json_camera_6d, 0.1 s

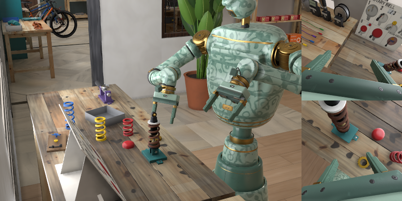R 53 86 1622, -18 98 0, -93 -18 33, 78. L 244 45 1286, -60 77 -21, -61 -26 75, 110. Base. Camera 745, -1 -94 -33
{"right": {"position": [0.053, 0.086, 1.622], "rotation": [-0.326, -0.057, -0.944, -0.927, -0.176, 0.331], "gripper": 0.078}, "left": {"position": [0.244, 0.045, 1.286], "rotation": [-0.525, -0.580, -0.623, -0.606, -0.260, 0.752], "gripper": 0.110}, "base": [0.000, 0.000, 0.000]}

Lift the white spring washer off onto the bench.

{"right": {"position": [0.049, 0.068, 1.583], "rotation": [-0.309, -0.219, -0.925, -0.920, -0.177, 0.349], "gripper": 0.078}, "left": {"position": [0.244, 0.045, 1.286], "rotation": [-0.525, -0.580, -0.623, -0.606, -0.260, 0.752], "gripper": 0.110}, "base": [0.000, 0.000, 0.000]}
